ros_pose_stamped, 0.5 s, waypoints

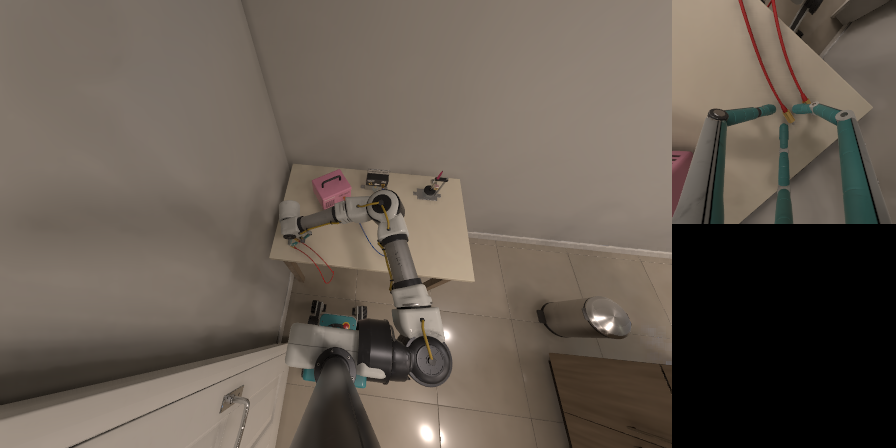R 448 237 40, 2 4 -100, -12 99 3, 29, tips 0 -21 199, 18 11 200, -18 10 200. Camera 61 6 1076, 43 5 -90, 11 -99 0
pose: {position: {x: 0.4485, y: 0.2370, z: 0.0395}, orientation: {x: -0.061, y: 0.998, z: 0.017, w: 0.010}}
gripper: {position: 0.0286}
thumb: {thumb_x: 0.0000, thumb_y: -0.0208, thumb_z: 0.1994}
index: {index_x: 0.0180, index_y: 0.0107, index_z: 0.1999}
middle: {middle_x: -0.0177, middle_y: 0.0101, middle_z: 0.1999}

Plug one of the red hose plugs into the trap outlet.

pose: {position: {x: 0.4524, y: 0.2352, z: 0.0284}, orientation: {x: -0.061, y: 0.998, z: 0.014, w: 0.006}}
gripper: {position: 0.0284}
thumb: {thumb_x: 0.0000, thumb_y: -0.0206, thumb_z: 0.1994}
index: {index_x: 0.0179, index_y: 0.0107, index_z: 0.1999}
middle: {middle_x: -0.0177, middle_y: 0.0100, middle_z: 0.1999}
